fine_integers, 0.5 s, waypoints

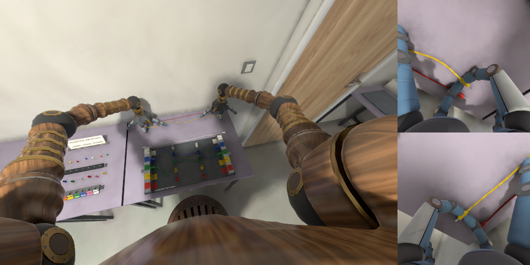R 781 -329 850, 0 0 -100, 100 -10 0, 8, tips 0 -13 163, 145 0 158, 0 14 163, -146 0 157. L 782 255 850, 0 0 -100, -99 10 0, 8, tips 0 13 163, 146 0 158, 1 -14 163, -146 0 157. Base. Camera 106 -15 1754, 52 -11 -85, -21 -98 0
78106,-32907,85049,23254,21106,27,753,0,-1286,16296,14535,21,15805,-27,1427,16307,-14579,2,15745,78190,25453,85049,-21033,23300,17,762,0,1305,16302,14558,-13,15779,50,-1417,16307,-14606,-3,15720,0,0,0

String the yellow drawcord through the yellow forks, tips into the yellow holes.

78089,-32896,84853,23268,21109,13,0,0,678,14502,13675,21,16451,-3,-1536,13406,-13539,2,16579,78162,25416,84727,-21044,23316,33,0,0,-870,14485,13328,-14,16735,-49,1696,13383,-13334,-3,16711,1,0,-3
